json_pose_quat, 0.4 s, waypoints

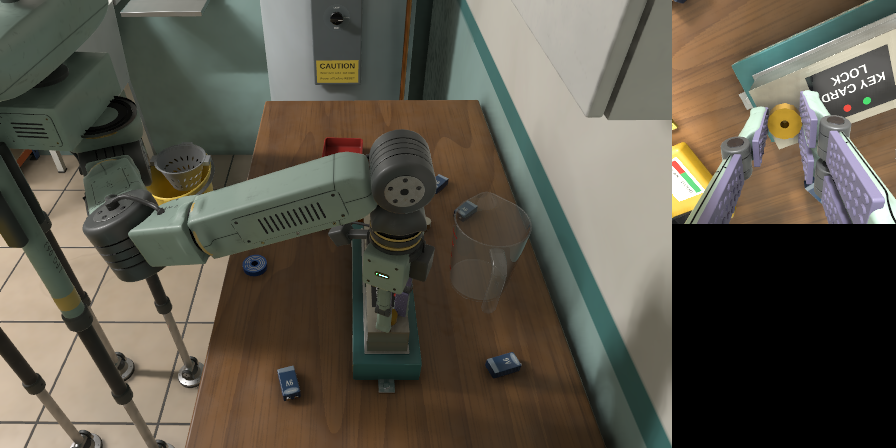R 748 -294 119, 0 0 -100, 32 95 0, 23. Base. Camera 730 -742 702, -9 73 -68, 99 10 -2
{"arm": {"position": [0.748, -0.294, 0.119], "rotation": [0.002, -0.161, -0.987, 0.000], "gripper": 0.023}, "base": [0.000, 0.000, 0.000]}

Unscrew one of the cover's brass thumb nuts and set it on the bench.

{"arm": {"position": [0.749, -0.294, 0.119], "rotation": [-0.003, -0.087, -0.996, 0.000], "gripper": 0.020}}
